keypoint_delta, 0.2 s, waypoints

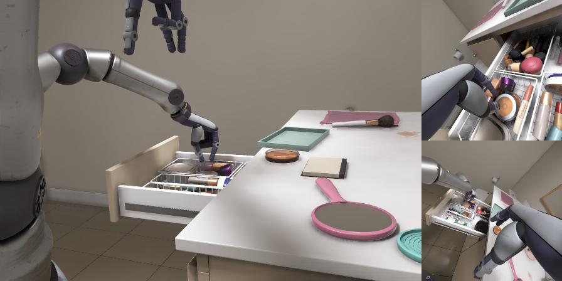R -103 -1 765, 0 100 0, 57 0 82, 106, tips 16 -12 136, 28 115 137, 6 116 138, -11 31 88. L -28 337 1212, 3 100 2, -83 3 -55, 0, tips 17 -35 137, 24 -67 138, 6 -36 99, -11 -31 88. Camera 427, -1 23 97, 100 4 0

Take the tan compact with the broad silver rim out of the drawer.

R500500500t500500500r500500501 L497524503504501502496501498t500499499i500500500m500500500r500500500
